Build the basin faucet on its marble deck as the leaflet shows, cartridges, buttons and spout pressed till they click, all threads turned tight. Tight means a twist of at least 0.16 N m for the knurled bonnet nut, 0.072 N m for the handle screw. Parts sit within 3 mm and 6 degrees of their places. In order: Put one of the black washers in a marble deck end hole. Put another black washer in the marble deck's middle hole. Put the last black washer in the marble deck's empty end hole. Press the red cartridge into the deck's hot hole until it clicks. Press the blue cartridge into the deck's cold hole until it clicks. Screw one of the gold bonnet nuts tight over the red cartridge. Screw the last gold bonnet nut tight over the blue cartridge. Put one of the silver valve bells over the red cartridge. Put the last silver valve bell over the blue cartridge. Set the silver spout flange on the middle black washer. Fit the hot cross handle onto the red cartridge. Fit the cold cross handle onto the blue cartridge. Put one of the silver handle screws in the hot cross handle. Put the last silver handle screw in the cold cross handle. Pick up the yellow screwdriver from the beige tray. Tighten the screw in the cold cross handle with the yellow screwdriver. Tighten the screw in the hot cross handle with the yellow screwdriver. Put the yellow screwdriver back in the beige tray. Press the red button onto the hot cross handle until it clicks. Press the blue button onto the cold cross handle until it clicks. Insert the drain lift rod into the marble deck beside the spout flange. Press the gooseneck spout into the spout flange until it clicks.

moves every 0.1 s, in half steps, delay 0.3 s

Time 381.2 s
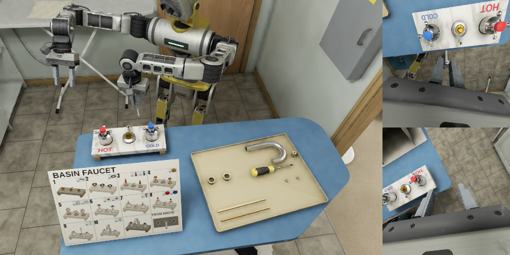C549 R383687457494588452401500512050e373663551 L452703450501600500402501521014e523653448

L499522496
hold
hold
hold
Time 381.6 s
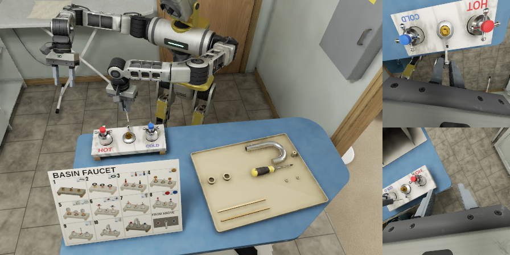C549 R383687457494588452401500512050e373663551 L442713449500600500403500524014e514659450

L498510493
L495520490
L496524492
L499520497
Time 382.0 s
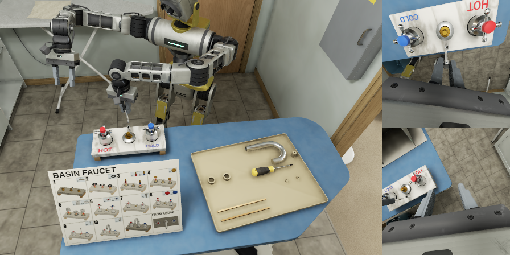C549 R383687457494588452401500512050e373663551 L442714449500600500403500524014e514659450

L500518500499500502500
L500520500
L501524498
L500528500
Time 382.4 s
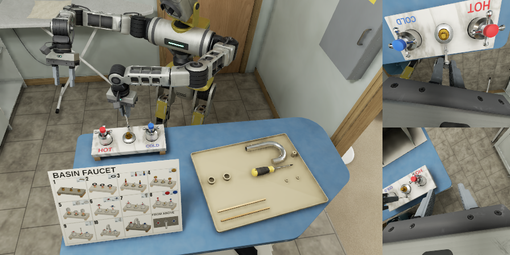C549 R383687457494588452401500512050e373663551 L441718448500600500403500524014e513662450

L500526500
L500520500
L500510500
L500504500
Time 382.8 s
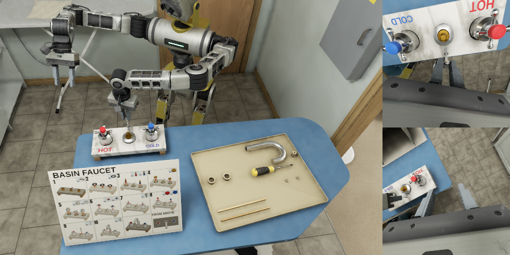C549 R383687457494588452401500512050e373663551 L441724448500600500403500524014e514664449

hold
hold
L500500500500500500514
hold
hold
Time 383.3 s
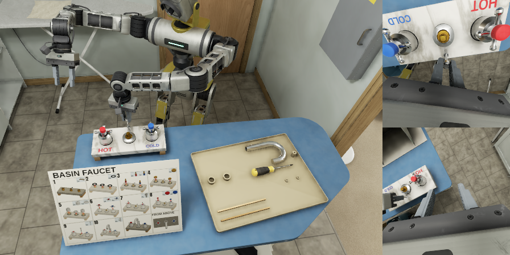C549 R383687457494588452401500512050e373663551 L441726448499600500403500524014e514666449

hold
L500496500
L500476500
L504452499500498500500
